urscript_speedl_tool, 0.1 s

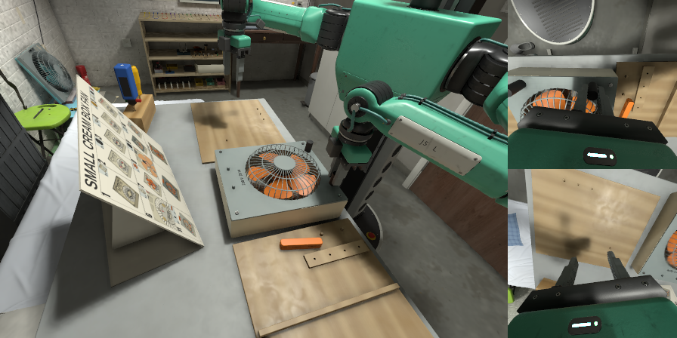R -48 286 795, 0 100 0, 65 0 -76, 58. L 242 396 433, 0 100 1, 10 1 -99, 18. Base. Camera 1302, 5 66 75, 100 -8 0

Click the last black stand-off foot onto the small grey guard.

speedl(in_tool([0.000, 0.000, 0.000, 0.00, 0.00, 0.00]), a=5) # right
rq_move(121) # right
speedl(in_tool([-0.001, -0.005, 0.021, 0.00, 0.00, 0.00]), a=5) # left
rq_move(255) # left
set_base([0.000, 0.000, 0.00])
